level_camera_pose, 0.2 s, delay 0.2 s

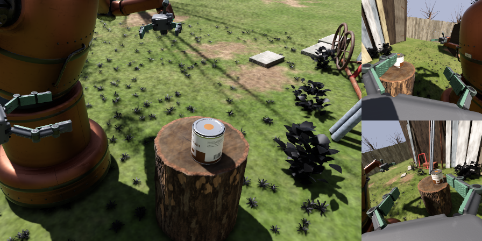R -287 377 577, 79 13 60, 60 4 -80, 138. L -84 372 1154, -7 7 -99, -99 13 8, 138. Camera 1050, 1 57 82, 100 -2 0
R428594394579513560560504420138 L479593538493507401401513508138

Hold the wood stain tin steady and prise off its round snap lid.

R439600397579517558559503419138 L488593525491520402401512511138
